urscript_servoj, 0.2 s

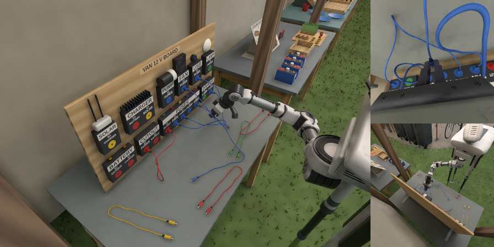R joints 75 73 -73 108 64 -84 26, 789 -197 121, 50 0 -87, 0 100 0, 12. Torso joints 660. Base. Camera 328 646 946, 45 -58 -68, -80 -60 -1
servoj([1.3054, 1.2702, -1.2762, 1.8808, 1.1179, -1.4701, 0.4614])
rq_move(228)
set_torso([0.660])
set_base([0.000, 0.000, 0.0000])

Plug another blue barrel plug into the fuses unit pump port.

servoj([1.1899, 1.2809, -1.2775, 1.7626, 1.0864, -1.4353, 0.4650])
rq_move(254)
set_base([0.000, 0.000, -0.0002])
